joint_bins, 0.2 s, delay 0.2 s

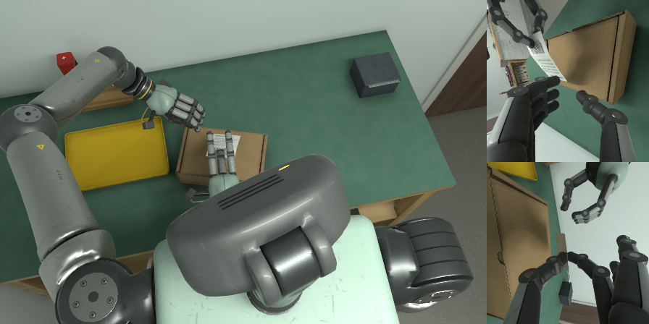R joints -8 0 -67 106 69 -12 -14, 459 46 990, 97 0 -23, 23 -2 97, 0, tips 0 -8 144, 23 81 144, 0 5 146, -23 77 145. L joints 88 29 -117 64 -45 55 25, 575 110 981, -30 -68 -67, 27 62 -74, 26, tips 0 22 145, 23 -21 146, 0 -21 146, -23 -21 146. Torso joints 844. Base. Camera -19 50 2004, 41 -5 -91, -13 -99 0

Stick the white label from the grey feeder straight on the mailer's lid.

130 128 132 121 122 123 134 0 128 128 128 128 128 128 128 128 128 128 128 128 128 128 128 128 128 128 128 53 128 128 128 128 128 128 128 128 128 128 128 128 128 128 128 128
